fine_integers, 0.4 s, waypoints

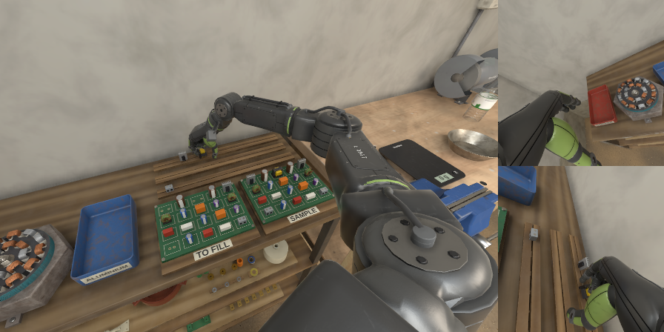R 623 -328 50, 4 -9 -100, 83 56 -2, 32, tips 15 15 124, 15 79 125, 6 44 74, -10 40 66, -22 40 59. L 462 371 330, 0 0 -100, -100 0 0, 96, tips 15 12 123, 21 -106 124, 4 -106 125, -13 -107 122, -28 -104 102. Base. Head -42 43. Camera 85 -54 545, 54 -48 -69, -66 -75 0
62317,-32831,5009,14375,27058,-915,3169,1522,1474,12415,1484,7910,12521,613,4375,7403,-1020,4010,6589,-2172,3957,5912,46173,37117,32956,22201,-22198,-9,9600,1502,1200,12308,2111,-10566,12423,399,-10620,12530,-1255,-10690,12154,-2815,-10437,10222,0,0,0,-7248,7556

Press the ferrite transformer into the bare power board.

62758,-33236,4941,20995,26043,2721,3171,1527,1484,12416,1479,7987,12526,614,4383,7403,-1029,4071,6538,-2147,3960,5915,46176,37161,32920,22206,-22202,4,9600,1500,1196,12309,2112,-10563,12425,399,-10617,12531,-1257,-10692,12154,-2816,-10435,10223,-111,-46,-2,-7244,7555
